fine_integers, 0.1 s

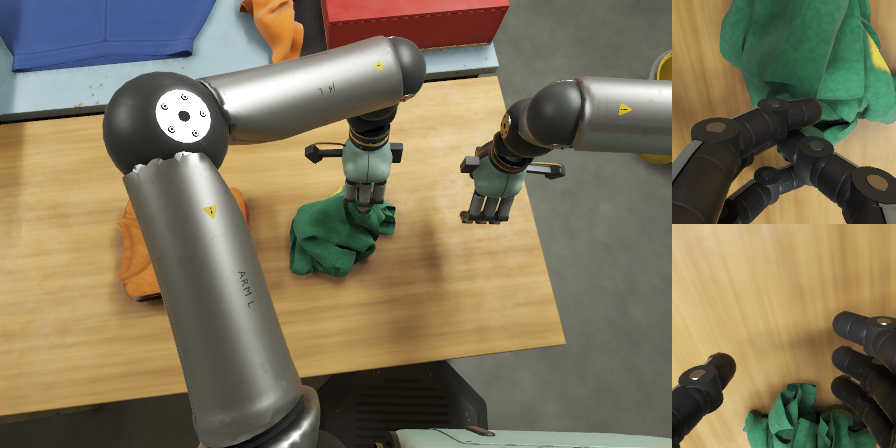R 497 -39 147, -1 0 -100, -100 0 1, 60, tips 0 -40 145, 23 38 146, 0 38 146, -23 38 146. L 483 163 145, -30 0 -95, 95 0 -30, 0, tips 0 5 144, 23 12 140, 0 -10 150, -23 11 140. Base. Camera 196 211 913, 30 0 -95, 3 -100 1
49729,-3891,14681,22177,-22193,-143,6001,0,-3999,14504,2303,3772,14643,0,3772,14643,-2303,3772,14643,48309,16314,14496,-20549,-20556,3224,0,0,496,14378,2303,1172,14018,0,-1001,14950,-2303,1076,13991,0,0,0

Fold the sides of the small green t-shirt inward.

49739,-3900,14680,22172,-22191,-136,5962,0,-3957,14501,2303,3808,14646,0,3808,14646,-2303,3808,14647,48351,18163,16435,-20536,-20527,3236,0,0,-1694,12906,2303,1212,13992,0,1446,13839,-2303,1128,13947,-1,1,0
